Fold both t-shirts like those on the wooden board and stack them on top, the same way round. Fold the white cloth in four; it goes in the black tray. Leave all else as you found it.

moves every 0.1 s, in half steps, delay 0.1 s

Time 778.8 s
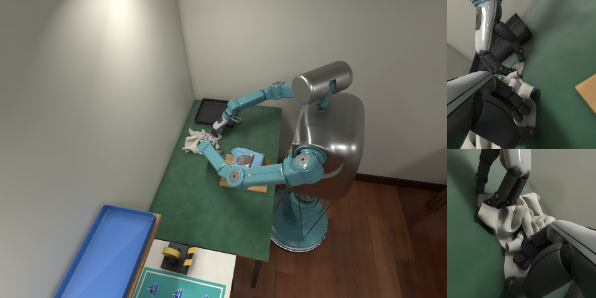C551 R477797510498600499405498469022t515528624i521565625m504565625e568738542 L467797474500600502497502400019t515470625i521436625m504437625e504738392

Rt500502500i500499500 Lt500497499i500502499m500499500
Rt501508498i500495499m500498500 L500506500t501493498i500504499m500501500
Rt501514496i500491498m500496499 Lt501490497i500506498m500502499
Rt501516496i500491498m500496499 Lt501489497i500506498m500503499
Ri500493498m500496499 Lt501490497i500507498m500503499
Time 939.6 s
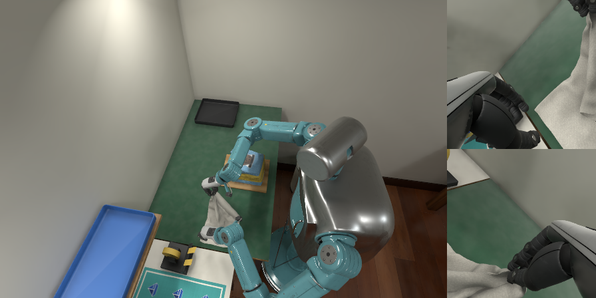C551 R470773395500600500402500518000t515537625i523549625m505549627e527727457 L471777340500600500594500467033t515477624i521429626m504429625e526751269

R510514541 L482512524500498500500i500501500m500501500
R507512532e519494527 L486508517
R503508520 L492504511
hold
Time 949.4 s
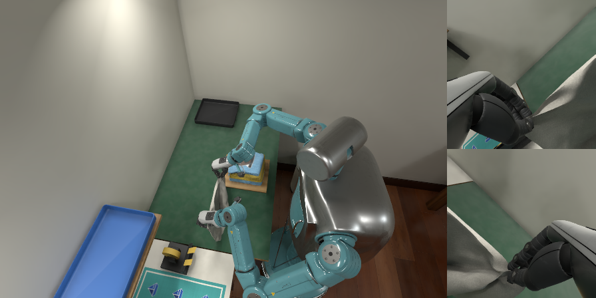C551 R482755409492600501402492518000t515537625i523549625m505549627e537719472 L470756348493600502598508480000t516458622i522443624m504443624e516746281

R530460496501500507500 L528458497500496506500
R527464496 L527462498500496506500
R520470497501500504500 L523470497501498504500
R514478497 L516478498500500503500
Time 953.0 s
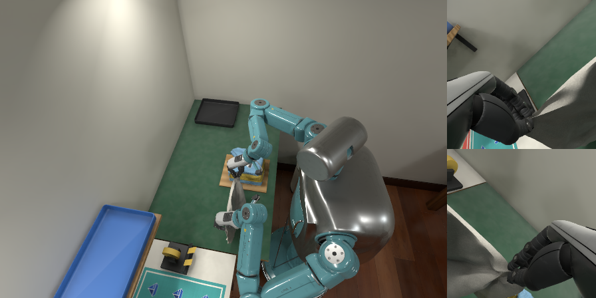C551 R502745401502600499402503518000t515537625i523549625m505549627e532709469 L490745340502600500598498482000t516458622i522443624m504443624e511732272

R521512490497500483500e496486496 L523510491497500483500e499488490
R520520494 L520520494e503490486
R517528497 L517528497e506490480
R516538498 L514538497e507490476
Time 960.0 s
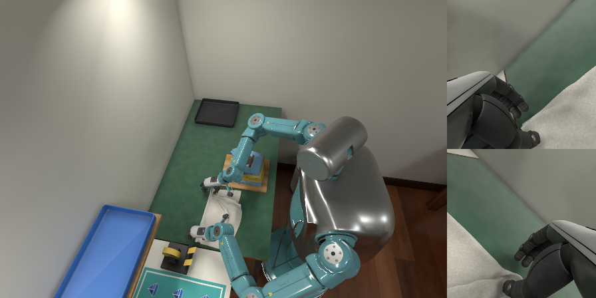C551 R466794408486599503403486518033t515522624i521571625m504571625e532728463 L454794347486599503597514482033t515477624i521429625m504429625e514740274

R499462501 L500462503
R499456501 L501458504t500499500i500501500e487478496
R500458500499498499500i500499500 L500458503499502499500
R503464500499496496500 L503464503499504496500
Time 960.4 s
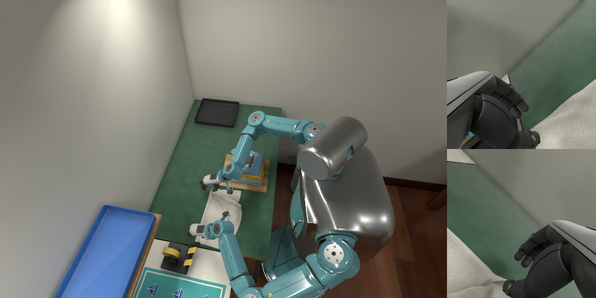C551 R466787408486599503403486518032t515523624i521571625m504570625e532725465 L455787347486599503597514482033t515477624i521429625m504429625e513737273

R506470497499492493500e497472509 L509470503499508493500
R510472496500490492500t500501500 L513474501497510492500
R516474496501490490500 L518474498496510490500
R523476494501490490500 L524476498497510492500
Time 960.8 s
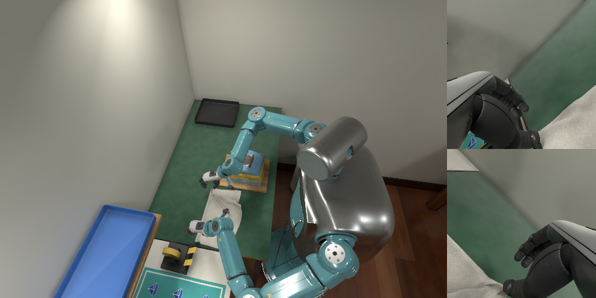C551 R467780407490599501401490513032t515523624i521570625m504570625e532720467 L456780348490600502597510477032t515476624i521430625m504429625e511733272

R528476491499488490500 L533476498497512492500
R534478488499488490500 L540480497497512492500t500499500
R540480488499490490500 L545482494496510490500m500501500
R545482486499490490500 L549484493497510489500
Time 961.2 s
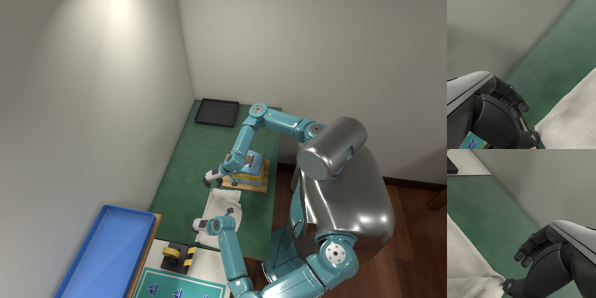C551 R473775406497600501400497505031t515524624i521570625m504570625e533716469 L463775347496600500595503469031t515476624i521430625m504429625e511730269

R549486484500490492500 L555484493499510490500
R552488484500490492500 L559488491497510492500i500501500e504488479
R551492483499490490500i500499500m500499500 L558492493497510492500
R547494484500490492500e501490504 L554494491497510492500
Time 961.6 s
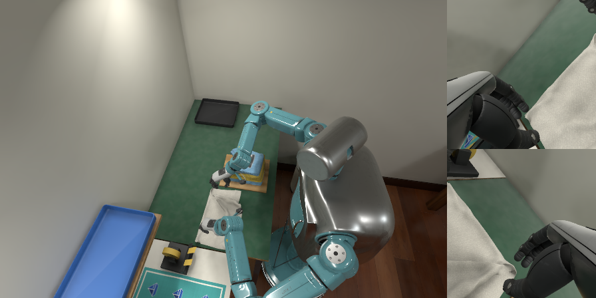C551 R484772403503600500400503498031t515524624i521570625m504570625e535715471 L475772345503600498593497462030t515476624i521430625m504430625e512728265

R538496487500492492500e500490503 L545498494497508492500
R530498490e501494504 L534500494
R518502496500498497500 L518500498500502497500
hold
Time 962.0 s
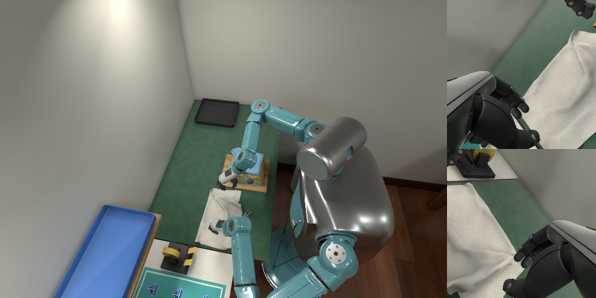C551 R492771400508600500401508493030t515524624i521569625m504569625e535713472 L484771344507600497590492458030t515476624i521431625m504430625e513727262

R500500500
hold
hold
hold
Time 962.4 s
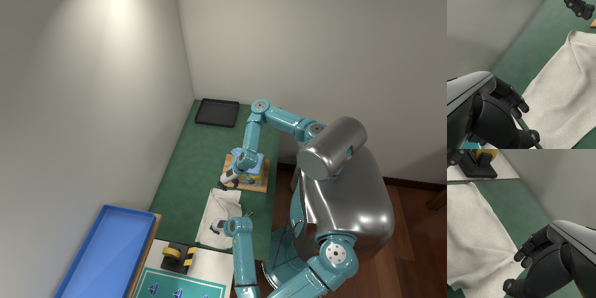C551 R493771400508600501401508492030t515524624i521569625m504569625e535713472 L485771344508600497590491457030t515476624i521431625m504430625e513727262

hold
R499500499
hold
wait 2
R504500499500502503500i500501500m500501500 L503500503500508500500
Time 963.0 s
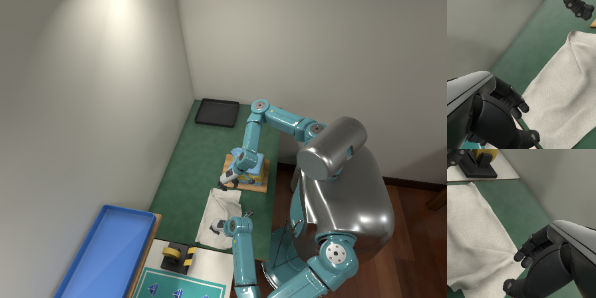C551 R493771400508600501401508492030t515524624i521569625m504569625e535713472 L485771344508600497590491457030t515476624i521431625m504430625e513727262

R508500497500504506500t500499500i500502500 L506502506500516500500
R513502496500504508500 L506504508501524501500t500496499i500502500m500501500
R516504493501504510500t500498500m500502500 L507506510501530501500t500498500m500502500
R517506491500506511500i500501500 L509508511503532503500t500496500m500501500
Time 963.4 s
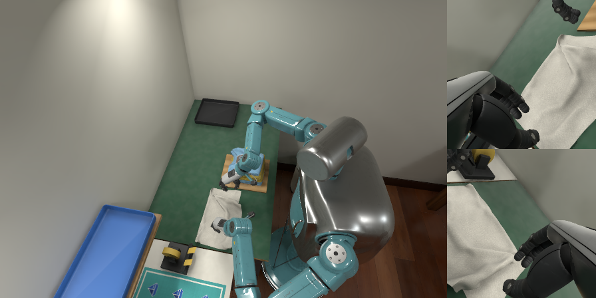C551 R494772399504600500400504495032t515523624i521571625m504570625e535714472 L486772345507600496584492446028t515474624i521432625m504431625e514727261

R517508489500506511500t500498500i500502500m500502500 L509508511503532503500t500500501m500502500
R517510486500506511500 L509512511504534501500t500498500i500502500
R515510484500506511500t500498500i500502500m500502500 L507514510503534500500t500501500i500501500
R515512484500506511500 L507518510501532501500m500501500
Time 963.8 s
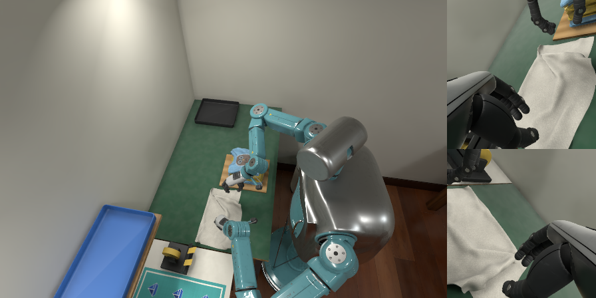C551 R498773396495600500400495499036t515522624i521573625m504572625e534718470 L488774348504600497568495427024t515472625i521434625m504433625e515727260

R517516483500506511500t500498500i500501500m500502500 L506520511503532503500t499500500m501500500
R517518480500506511500i500501500 L506522511504534501500t500499500m500501500
R515518479500506511500t500498500i500502500m500502500 L504524510504534501500t500499500m500499500
R514520477500506511500m500501500 L506526508503532503500t500496499i500503500m500501500
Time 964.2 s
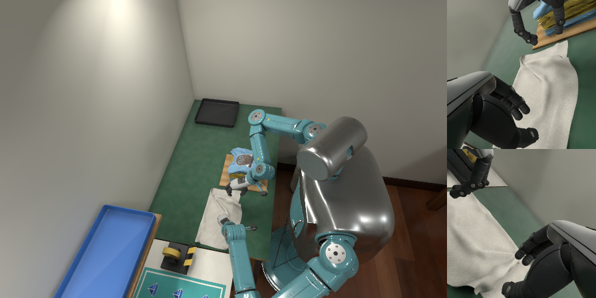C551 R501776393487599501401487503039t515520624i521574625m504574625e532724466 L489778350502600498549497413023t515472624i521434625m504434625e515728259

R514522477500506511500t500498500i500502500m500502500e487530465 L506528508501532501500t500499500i500502500m500502500
R515526476501506513500t500498500m500501500e487532462 L503530508501534501500t500496499m500502499
R514528477501508513500e491536460 L501534510503532503500t501491498i500505499m500503499
R513538476502508516500e496546456 L503542508501530501500t500501500i500499500m500501500
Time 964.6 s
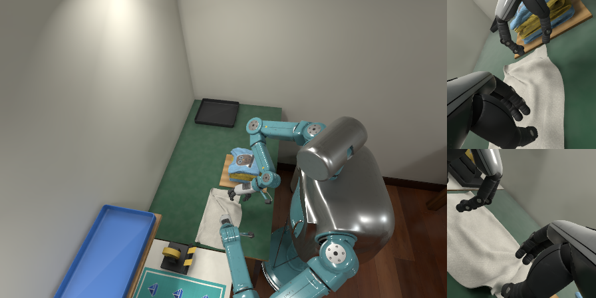C551 R503781388478598502403478508043t515518624i521576625m504576625e530730459 L490785352501600499526499404019t515469624i521436625m504435625e515728260

R513546476502508516500e498548453 L503548506500526500500i500499500m500500501
R511546477502508516500 L500546506501520499500
R507536482501506513500 L501538504501514499500e499508513
R504520490 L501522501
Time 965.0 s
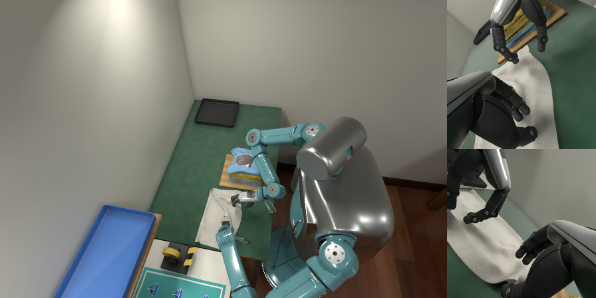C551 R505790383468595505406468513044t515517624i521576625m504576625e530740450 L490794354501600500510500400020t515470624i521436625m504435625e514731263

hold
R500502500 L500502500
hold
hold
hold
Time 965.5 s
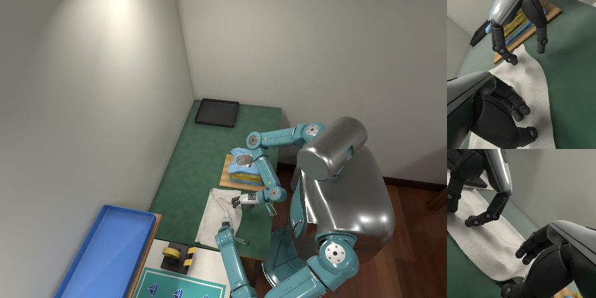C551 R506792383466594505407466514044t515517624i521576625m504576625e530742447 L490796354501600500508500400020t515471624i521436625m504435625e514732264

L500502500
L500504500
L500504500
L500504500
L500504500
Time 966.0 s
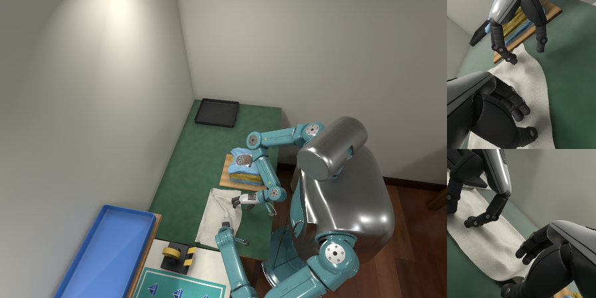C551 R506792383466594505407466514044t515517624i521576625m504576625e530742447 L490796354501600500508500400020t515471624i521436625m504435625e514732264

L500504500
L500504500
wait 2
R497502506500500503500 Lt500500501
R494506511500500506500
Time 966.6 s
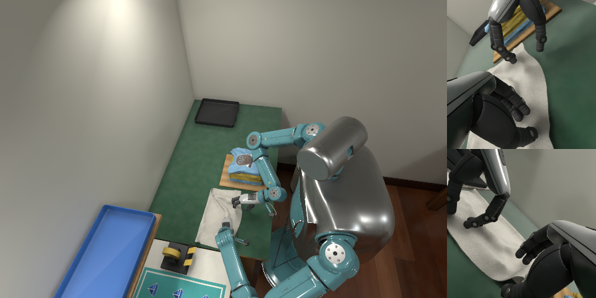C551 R506792383466594505407466514044t515517624i521576625m504576625e530742447 L490797354501600500508500400020t515471624i521436625m504436625e514732265

R492508517501502507500
R489508517503502508500
R485506513501502510500
R482504510501502510500
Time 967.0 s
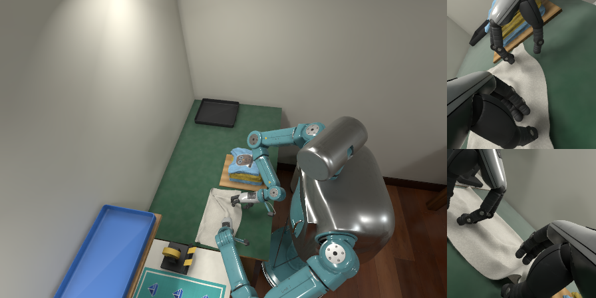C551 R504793386462592506409461514044t515517624i521576625m504576625e531742449 L490797354501600500508500400020t515471625i521436625m504436625e514732265

R479502507500502508500
R477502506501502507500
R477500506501502507500e493496496
R479498504501502507500e491496494
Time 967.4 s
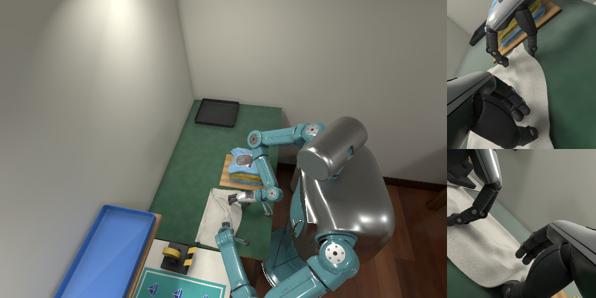C551 R499793387456590507412456515044t515517624i521576625m504576625e532742450 L490797354501600499508499400020t515471625i521436625m504436625e514732265

R483498503501502507500e496498496 Lt500500499
R487498501e499498496
R493500501500502503500
hold
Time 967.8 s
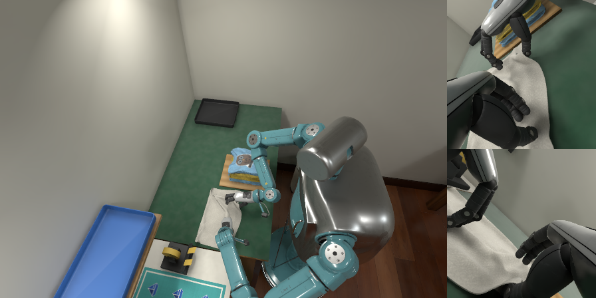C551 R496793388452588509414452516044t515517624i521576625m504576625e530741449 L490797354501600499508499400020t515471624i521436625m504436625e514732265

R500500500500500500500
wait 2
Li500499501
R500500503 Lt500500501
R500500506500502500500
R499500510
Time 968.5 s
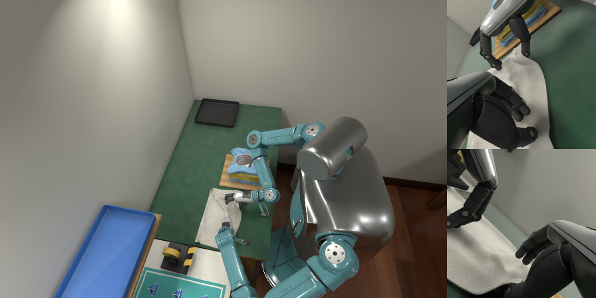C551 R495793388452587509414451516044t515517624i521576625m504576625e531741449 L490797354501600500508500400020t515471624i521436626m504436625e514732265

R499502516500504497500
R497500520500504497500
R499500521500504497500
R500500520499504499500
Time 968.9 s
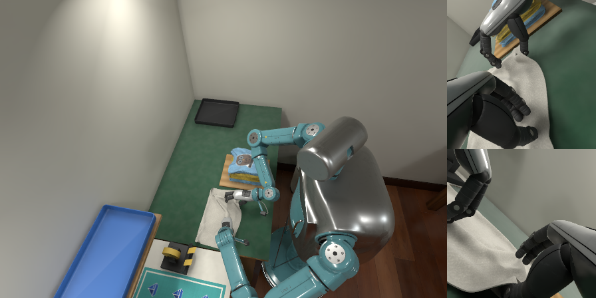C551 R495793391453588510414452518044t515517624i521576625m504576625e531741451 L490797354501600500508500400020t515471625i521436626m504436625e514732265

R499502518499504499500
R499502518500504497500 Li501498500
R499500518500504497500e500490511
R499500518500504500500
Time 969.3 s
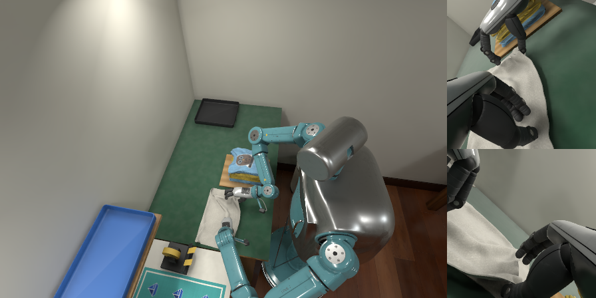C551 R495793395455589511414454521044t515517624i521576625m504576625e533740454 L490797354501600500508500400020t515471625i521436626m504436625e514732265

R497500517500504500500
R499502516 Lt500500499i500499500
R500500511500502497500
R499500507
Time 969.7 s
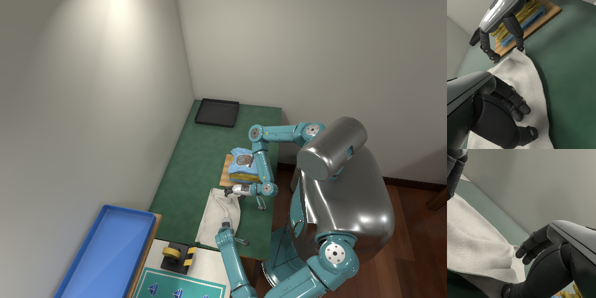C551 R495793399456589512414454523044t515517624i521576625m504576625e533739457 L490797354501600500508500400020t515471625i522435625m504436625e514732265

Li499499500
hold
R500500500 Lt500501500i499500500
Lt500496499i500503499m500502499
Lt501492499i500505499m500503499
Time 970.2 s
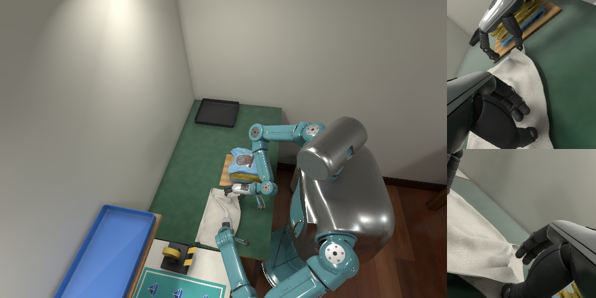C551 R495793400457589512414455524044t515517624i521576625m504576625e534738457 L490797354501600500508500400020t515471624i521435625m504436625e514732265

R500500503503502500500 Lt501491498i500506499m500503499
R500500508
R499500513504504499500 Lm500502500
R497500517507504496500 Lt500501501i500501500m500501500
